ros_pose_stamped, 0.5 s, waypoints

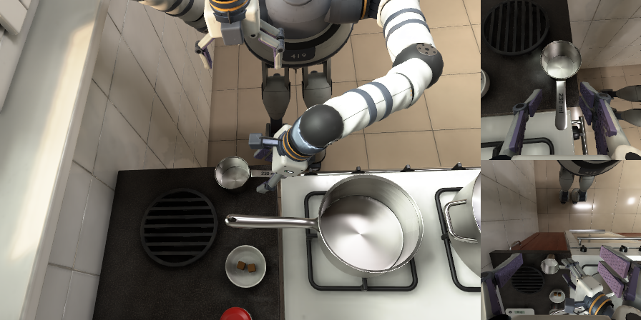R 323 -118 242, 0 0 -100, 0 100 0, 120. L 475 -92 63, -4 -47 -88, -100 8 0, 66. Camera 776 -38 782, -41 -14 -90, -2 99 -14
right_pose: {position: {x: 0.3227, y: -0.1178, z: 0.2424}, orientation: {x: 0.000, y: 1.000, z: 0.000, w: 0.000}}
right_gripper: {position: 0.1200}
left_pose: {position: {x: 0.4748, y: -0.0918, z: 0.0633}, orientation: {x: 0.660, y: -0.711, z: 0.163, w: 0.179}}
left_gripper: {position: 0.0657}

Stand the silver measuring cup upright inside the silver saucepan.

right_pose: {position: {x: 0.3227, y: -0.1180, z: 0.2424}, orientation: {x: 0.000, y: 1.000, z: 0.000, w: 0.000}}
left_pose: {position: {x: 0.4746, y: -0.0938, z: 0.0522}, orientation: {x: 0.660, y: -0.711, z: 0.163, w: 0.179}}
left_gripper: {position: 0.0257}
